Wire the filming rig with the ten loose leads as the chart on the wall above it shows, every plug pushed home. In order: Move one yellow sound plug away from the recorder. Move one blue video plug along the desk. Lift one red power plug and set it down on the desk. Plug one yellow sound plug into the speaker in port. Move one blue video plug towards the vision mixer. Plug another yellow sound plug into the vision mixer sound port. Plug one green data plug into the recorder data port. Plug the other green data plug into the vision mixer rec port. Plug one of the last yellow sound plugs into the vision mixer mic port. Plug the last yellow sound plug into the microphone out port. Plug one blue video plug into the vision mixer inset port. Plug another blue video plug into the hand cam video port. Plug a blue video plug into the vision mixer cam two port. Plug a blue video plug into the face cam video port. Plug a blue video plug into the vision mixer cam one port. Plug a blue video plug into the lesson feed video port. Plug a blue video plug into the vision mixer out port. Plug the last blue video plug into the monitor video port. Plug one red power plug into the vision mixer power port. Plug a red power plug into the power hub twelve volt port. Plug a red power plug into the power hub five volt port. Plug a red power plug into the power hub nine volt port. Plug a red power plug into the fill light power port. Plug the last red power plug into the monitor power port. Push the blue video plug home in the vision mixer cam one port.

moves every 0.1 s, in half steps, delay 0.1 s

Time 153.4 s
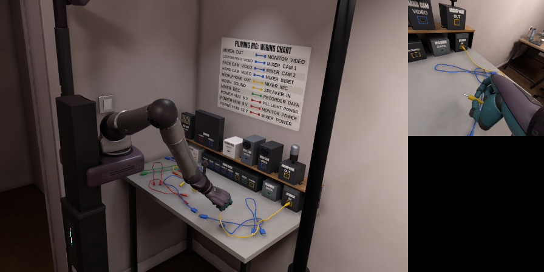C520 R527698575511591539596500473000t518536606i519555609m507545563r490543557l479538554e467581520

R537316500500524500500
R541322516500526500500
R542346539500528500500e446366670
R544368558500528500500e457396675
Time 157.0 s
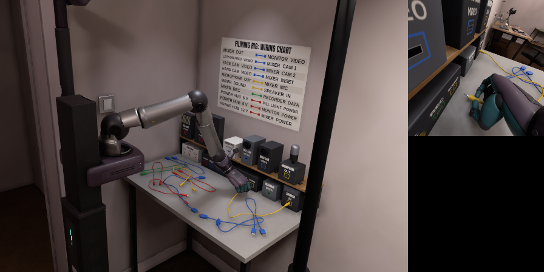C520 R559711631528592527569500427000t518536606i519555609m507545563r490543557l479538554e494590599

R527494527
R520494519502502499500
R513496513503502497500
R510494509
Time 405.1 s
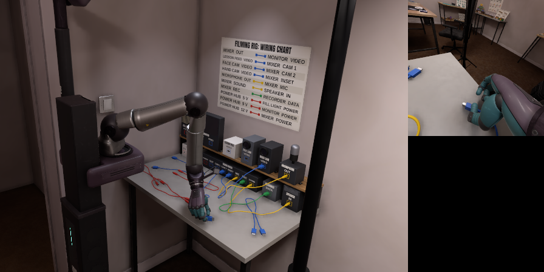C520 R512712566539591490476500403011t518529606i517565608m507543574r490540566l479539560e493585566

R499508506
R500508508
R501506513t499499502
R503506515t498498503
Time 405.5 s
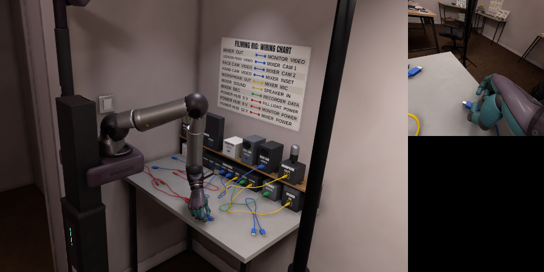C520 R512713567539591490476500403009t519531604i517565608m507543574r490540566l479539560e494586567

R504506517t498497503e505512503
R504508517t497495504
R504508517t497494504
R502510517t497493505
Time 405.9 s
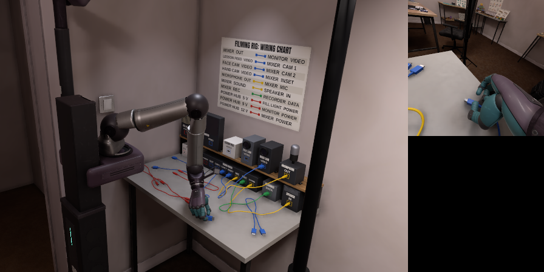C520 R512713569539591490476500403007t519532604i517565608m507543574r490540566l479539560e494587568

R503514515
R502516511t497496504
R502510509t500501499
R498506508t501503498
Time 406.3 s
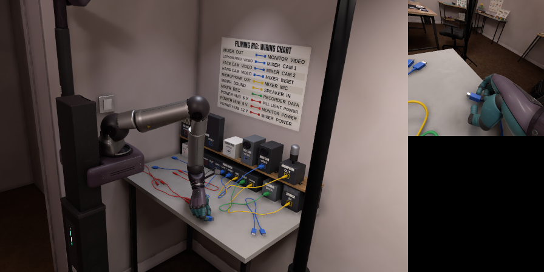C520 R513715572539591490476500403014t516526609i517565608m507543574r490540566l479539560e495589569

R499506506t502503497
hold
hold
hold
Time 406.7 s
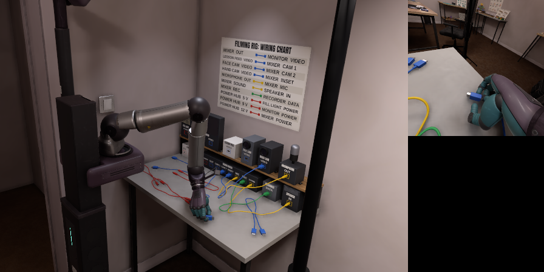C520 R513716573539591490476500403011t517528607i517565608m507543574r490540566l479539560e496590570

hold
R498494500
R498488500
R498478500
R498472500
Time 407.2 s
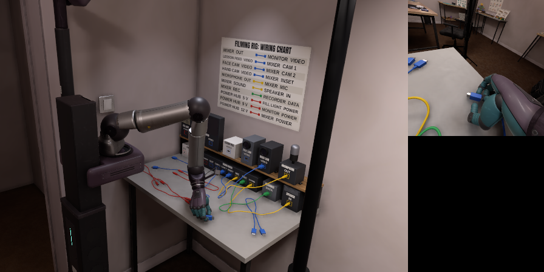C520 R513715573539591490476500403011t517529606i517565608m507543574r490540566l479539560e496590570

R498472500
R498476500
R498484500
hold
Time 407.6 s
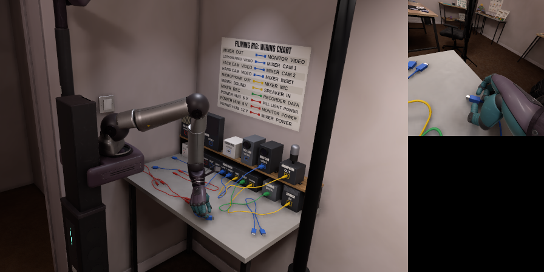C520 R513712573539591490476500403011t517529606i517565608m507543574r490540566l479539560e494586569

hold
hold
hold
R497500493504494499500i500498499
R497500487507490497500t500506498i501493497m500500498r500500498l500500498
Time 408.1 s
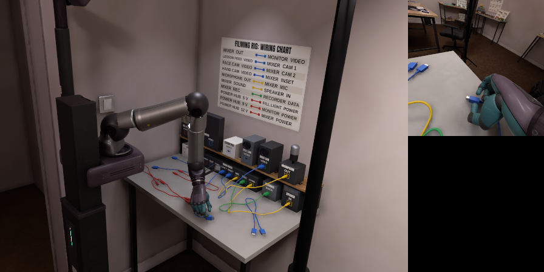C520 R513711573539591490476500403011t517529606i517565608m507543574r490540566l479539560e494585569

R495502476513480497500t500502499i500497499m499500500r500500499l500500499
R493504470517474496500t501508497i502492497m500500498r500500498l500500498
R491504469519474496500t500498501i499503502m500500501r500500501l500500501
R491504475517478498500
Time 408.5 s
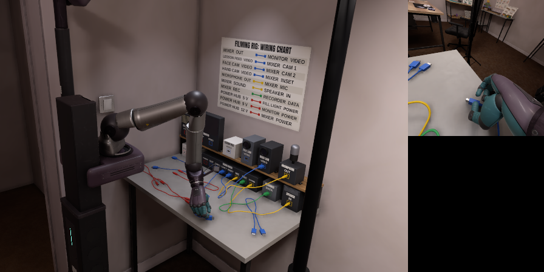C520 R513711570541591498484505401004t518533605i518560606m506543573r490540565l479539558e493583566

R493502484
hold
hold
hold
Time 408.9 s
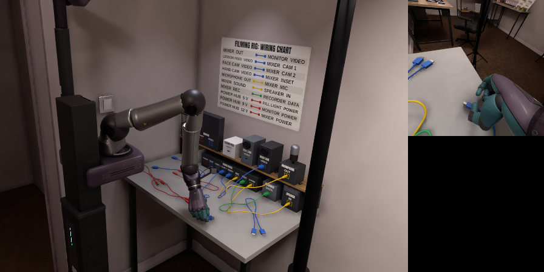C520 R512712568541591509493513401008t517530606i518564608m506543574r490540566l478539559e490581560

hold
R496502499
R496504499
R498508500
R498508501
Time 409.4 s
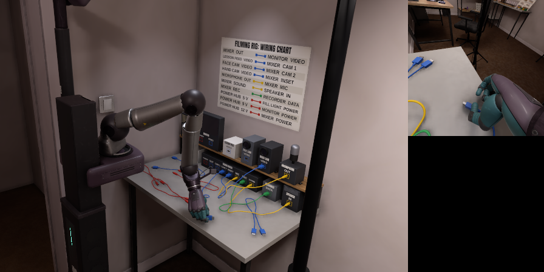C520 R512712567541591509493513401008t517530606i518564608m506543574r490540566l478539559e491581560

R499508504
R498504508
R499504512t500500501
R500502516t499499502
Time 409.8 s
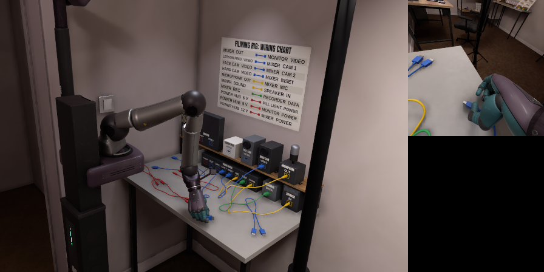C520 R512713568542591509493513401007t518531605i518564608m506543574r490540566l478539559e491582561

R500502518
R500504518
R500506518t499497503
R500508516t498496503
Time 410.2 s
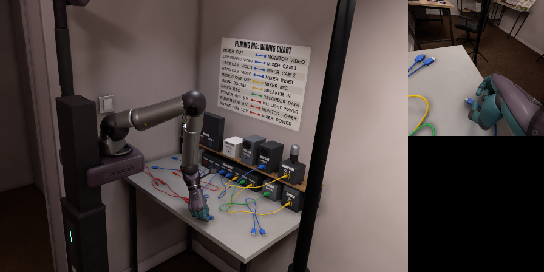C520 R512713570542591509493513401005t518533605i518564608m506543574r490540566l478539559e492583562

R500510516t498495504
R501512515t497494504
R501516513
R502514511t499499501
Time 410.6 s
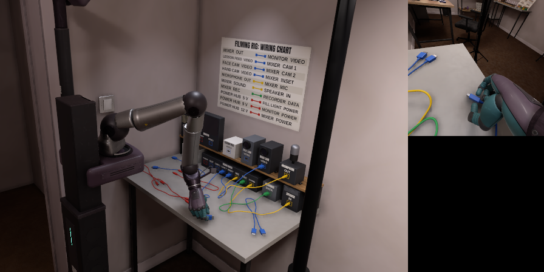C520 R512714573541591509493513401010t517528608i518564608m506543574r490540566l478539559e492584564

Rt501502499
R499504506
hold
hold
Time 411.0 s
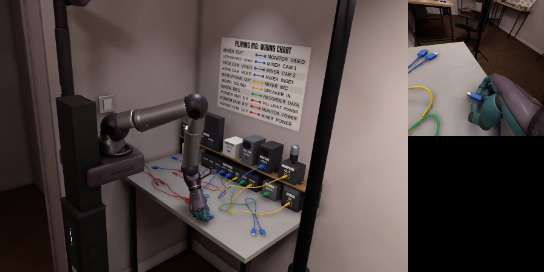C520 R513716574541591509493513401009t517529607i518564608m506543574r490540566l478539559e493586565

Rt500501499
R498500500
Re500504492
hold
hold
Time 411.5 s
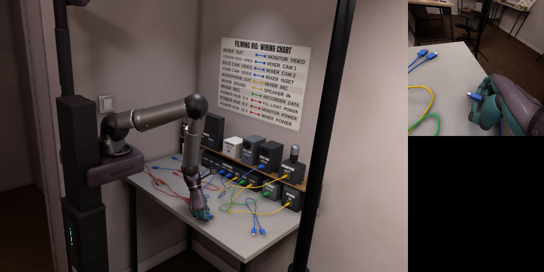C520 R513716574541591509493513401008t517531606i518564608m506543574r490540566l478539559e493586565

hold
R498494500
R498488500
R498478500
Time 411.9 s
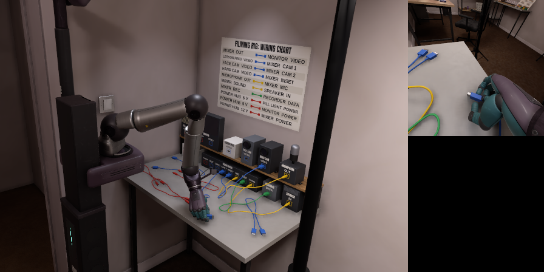C520 R513716574541591509493513401008t517531606i518564608m506543574r490540566l478539559e493586564

R498470500
R498470500
R498476500
R498484500
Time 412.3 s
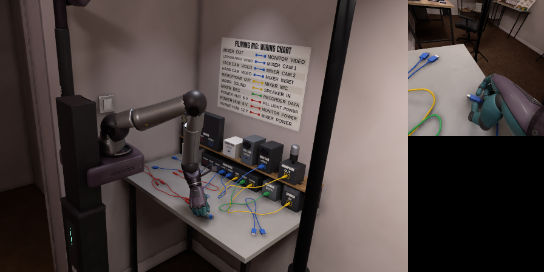C520 R513712574541591509493513401008t517531606i518564608m506543574r490540566l478539559e492583564

hold
hold
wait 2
R497500493500498498500t500501499i500498499
R497500485500496498500t501505498i501494497m500500498r500500498l501500499
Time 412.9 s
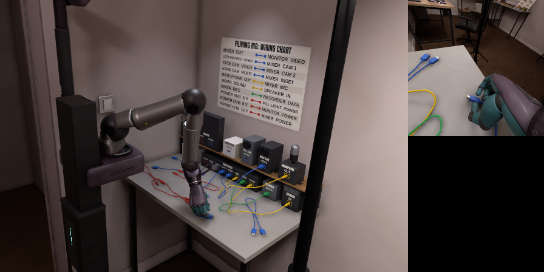C520 R513710574541591509493513401008t517531606i518564608m506543574r490540566l478539559e491581564

R494502472500492500500t501502499i501497499m500501500r499500500l501500500
R494504464500490500500t501506498i501494498m500500498r500500498l500500498
R493508459500490500500t500498502i500502502m500500502r500500501l500500501
R495510462m500500501
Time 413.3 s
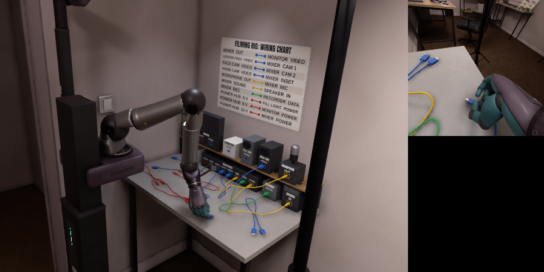C520 R512711571541590510497513401003t518534605i519559606m506544573r490540565l479539559e491581562

R495510470i499504502
R496510481500498500500
hold
hold
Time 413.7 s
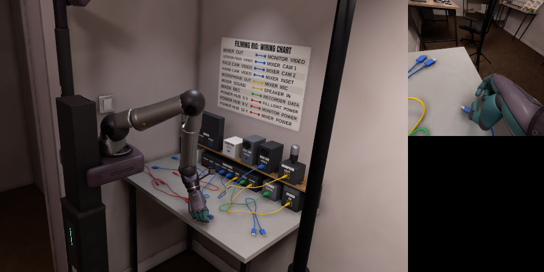C520 R512712566541590512500513401006t518532607i518562608m506544574r490540566l479539560e490581559

R499500498
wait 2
R498500500
R498502500
R498504500
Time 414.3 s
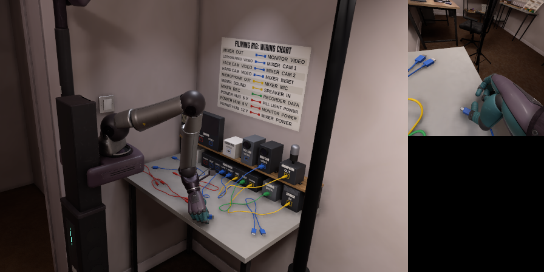C520 R512713566541590512500513401006t518532607i518562608m506544574r490540566l479539560e490582559

R498506500
R498506500
R498508500
R498498500
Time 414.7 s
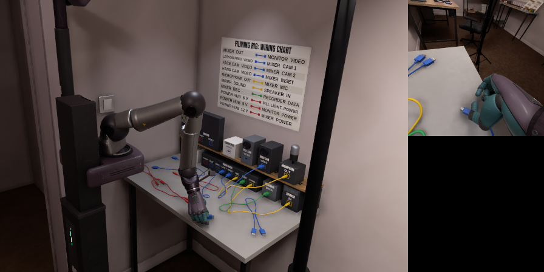C520 R512714566541590512500513401006t518532606i518562608m506544574r490540566l479539560e491582559

Rt499500500
hold
Rt499500500
hold
hold
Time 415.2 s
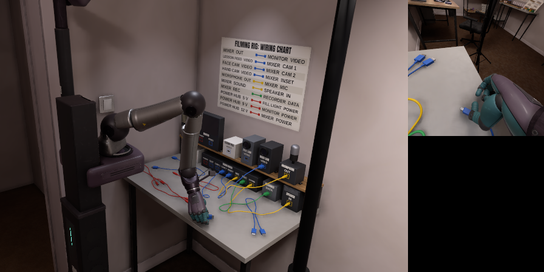C520 R512714566541590512500513401006t517532606i518562608m506544574r490540566l479539560e490582559

R498500500
R498502500
R498504501
R500504502
R499504506
R500504510
R499504512t499499501
R500504516t499498502
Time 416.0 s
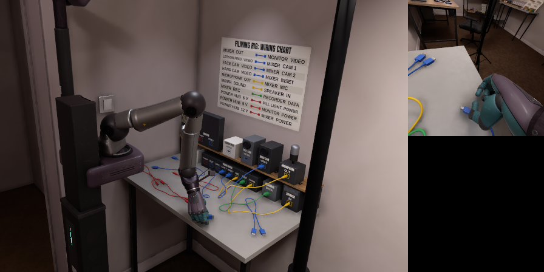C520 R512714566541590512500513401004t518534605i518562608m506544574r490540566l479539560e491583559

R500504516
R500504518t499496503
R500506518t499495503
R500508518t498494503
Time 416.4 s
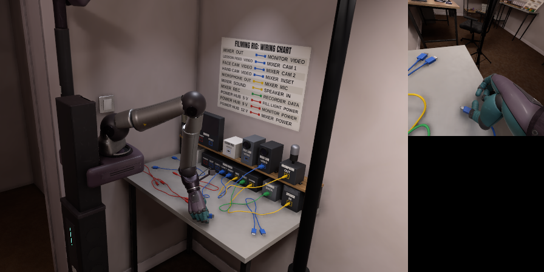C520 R512714569541590512500513401004t518534605i518562608m506544574r490540566l479539560e491583561

R500510518
R500512518t498494503
R499514520t497493504
R499514520t497492504
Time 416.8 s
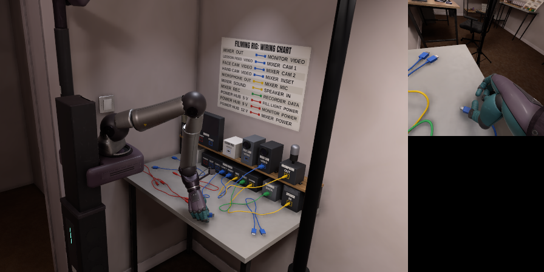C520 R512714570541590512500513401004t519534605i518562608m506544574r490540566l479539560e492583561

R499512522
R500512525t495490505
R501512523t495489506
R499512520t494488506
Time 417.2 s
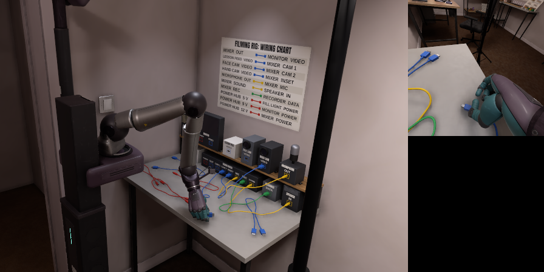C520 R512714572542590512500513401002t520536603i518562608m506544574r490540566l479539560e492584563

Rt494487507
Rt494486507
Rt494485507
Rt493484507
Rt493485506
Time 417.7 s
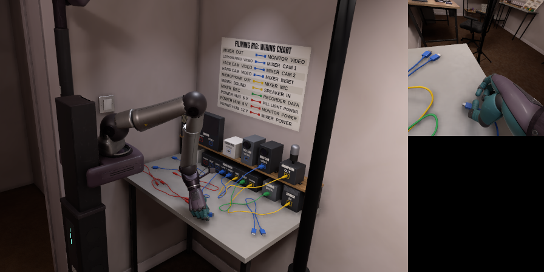C520 R513714573542590512500513401003t519535603i518562608m506544574r490540566l479539560e492584563

Rt493485505
Rt493487504
Rt494490503
R498512510t494492502
R496508507t495493502
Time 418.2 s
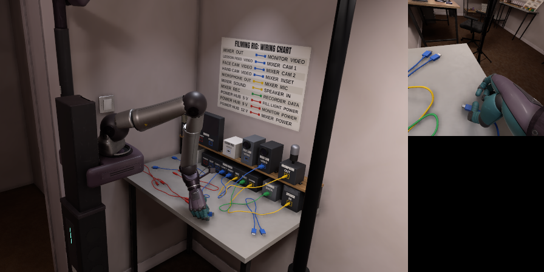C520 R513714573542590512500513401006t518531603i518562608m506544574r490540566l479539560e492584563

R497502505
R496494501498500500500
R497486497488502499500
R497478493473506500500
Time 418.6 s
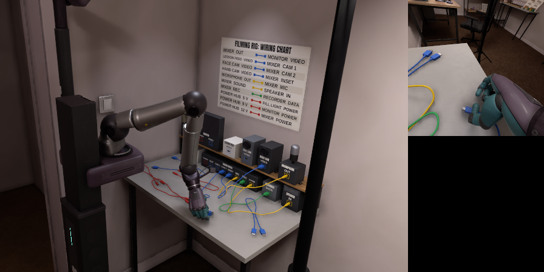C520 R513713574541590512500513401011t515527603i518562608m506544574r490540566l479539560e492583564

R498474491451510499500t499498501
R498472491432514501500t503505501e525544604
R497474495428514500500t504507501
R495480497436512499500
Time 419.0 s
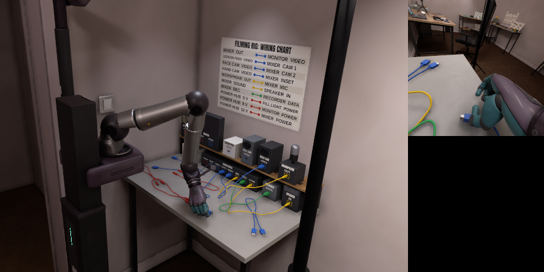C520 R513710571541590487495488401011t515527605i518562608m506544574r490540566l479539560e494585573

R494486499457508500500
R495492497476504498500
Rt501501501
hold
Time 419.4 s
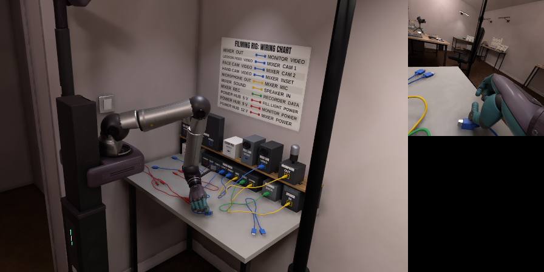C520 R512707570540585465491466407006t517531606i518562608m506544574r490540566l479539560e496592585

hold
hold
R499500506500494500500
R498502510500488500500
R496502516500484500500
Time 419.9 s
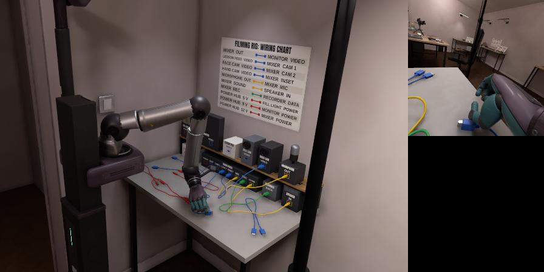C520 R512707570541584464491465407006t518532607i518562608m506544574r490540566l479539560e497593586

R496502516500482500500
R495502511500486500500
hold
R498500501
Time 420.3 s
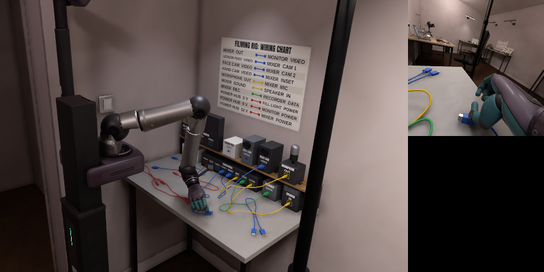C520 R512708573543584468499465406006t518532607i518562608m506544574r490540566l479539560e496593588

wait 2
R500500500
R500502500
R500504498
R499504498
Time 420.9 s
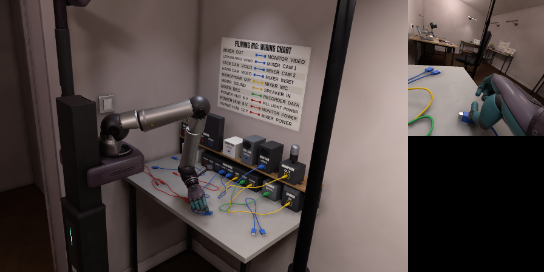C520 R512708573544584468501465406006t518532607i518562608m506544574r490540566l479539560e496593589

R499506498
R498506500
R498506500
R498506500
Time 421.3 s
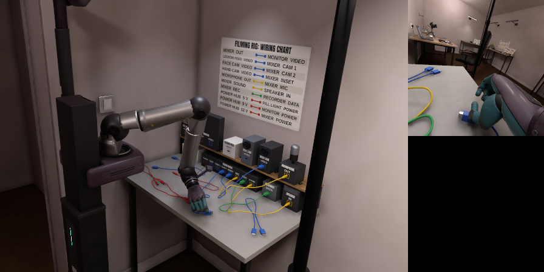C520 R512709573544584468501465406006t518532607i518562608m506544574r490540566l479539560e497594589

R498506500
R498506500
hold
Rt499499500
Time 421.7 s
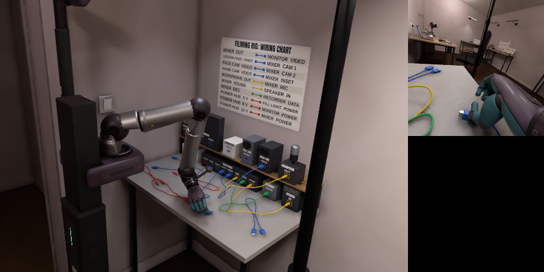C520 R512710573544584469501465406006t518532607i518562608m506544574r490540566l479539560e497595589

R498500500
Rt499499500
hold
Rt499499500
hold
hold
Rt499499500
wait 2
Rt499499501
R499502498
R500504500498500500500
R500504502
R498506508
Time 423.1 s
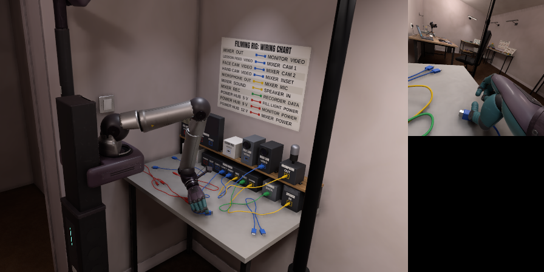C520 R512710573544584468501465406006t518532606i518562608m506544574r490540566l479539560e497595589

R498504510t499498501
R497504514
R497504514
R497506514t498497502
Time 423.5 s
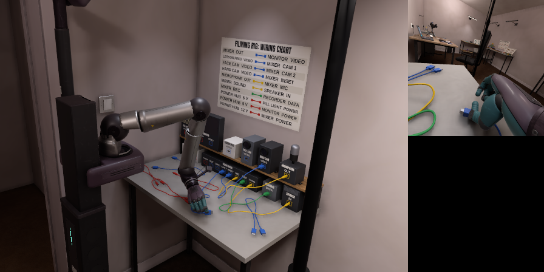C520 R512710575544584468501464407005t518533606i518562608m506544574r490540566l479539560e497596591

R495506513t498496502
R495508513
R497508514
R497510514t498494503
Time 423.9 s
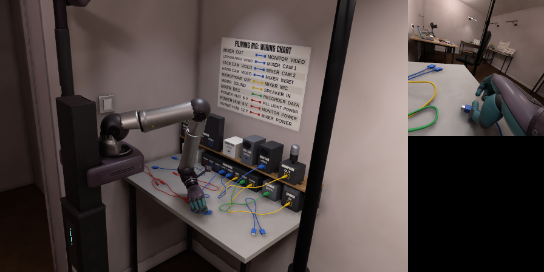C520 R511711577544584468501464407004t518534605i518562608m506544574r490540566l479539560e497597592

R497512512
R496514509t498492504
R497514505t497491505
Rt497489506
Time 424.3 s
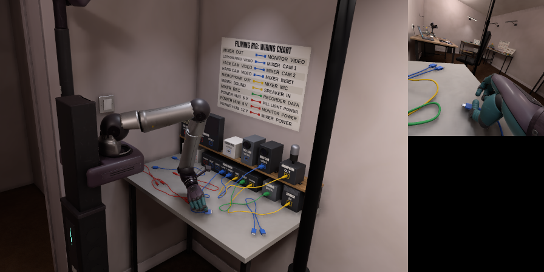C520 R511711579544584468501464407002t519536603i518562608m506544574r490540566l479539560e497598593

hold
Rt496488506
hold
Rt495491505
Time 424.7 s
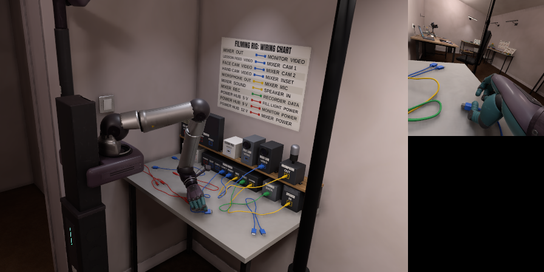C520 R510712580544584469501465406009t517529607i518562608m506544574r490540566l479539560e497598594

Rt497496501
Rt498497500
R500506498500500500500t498498499
R500504498504500501500
R500504498508498502500
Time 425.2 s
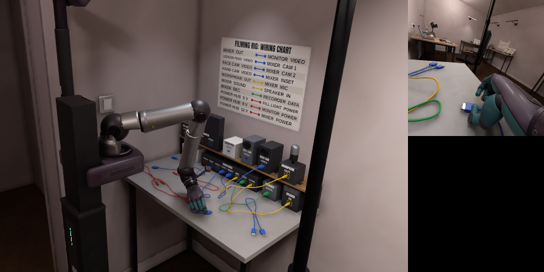C520 R511712579544584468501464407011t517527605i518562608m506544574r490540566l479539560e497599593

R499504498510496502500t499498501
R499504498512494503500t499497501
R499506498514492503500
R500506498514492501500
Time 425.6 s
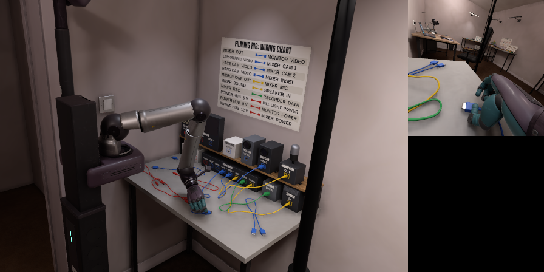C520 R511713579544586473503469405010t517528604i518562608m506544574r490540566l479539560e497597591

R500506500514492501500t499496502
R500504500514494501500
R500506500516494504500
R502506500516494504500t499495502
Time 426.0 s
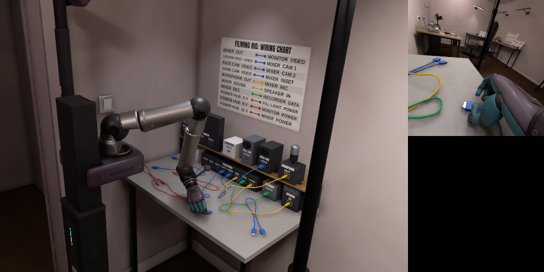C520 R511714579544588481507476403010t517528604i518562608m506544574r490540566l479539560e497594588

R501506502516492504500
R500506502516492504500
R500504502516492502500
R500504502518492502500
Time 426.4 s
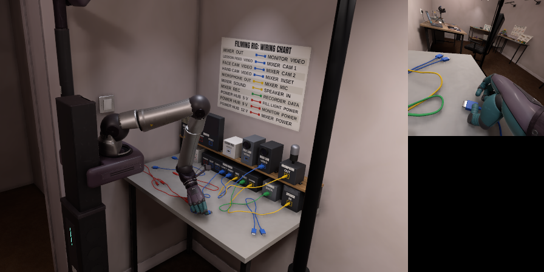C520 R511714580542590490511484402011t517527604i518562608m506544574r490540566l479539560e496591584

R500506502518492502500
R500506500518492504500
R500506500516492504500
R500506500516492504500
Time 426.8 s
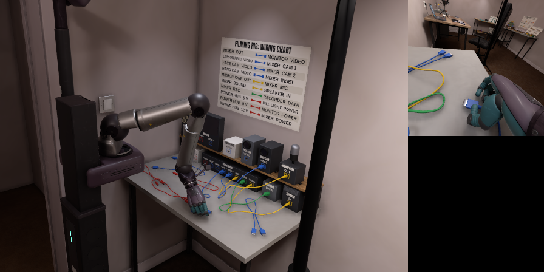C520 R511715581541591500515494401012t517526604i518562608m506544574r490540566l479539560e496589580

R500504502518492502500
R500504502520492503500
R500504502520492503500
R500504502518492502500
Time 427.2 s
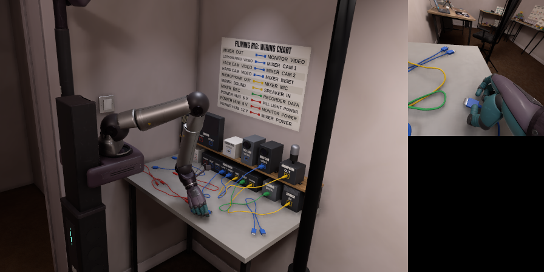C520 R512715581539591511519503402013t517525604i518562608m506544574r490540566l479539560e495586575

R500504502514494503500
hold
R498502500504496501500
hold
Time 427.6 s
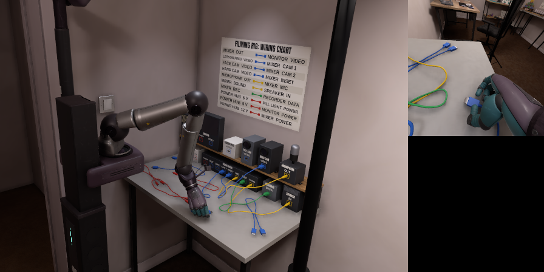C520 R512715581537591519522511403013t517525604i518562608m506544574r490540566l479539560e494585571

Rt500498502
hold
hold
hold
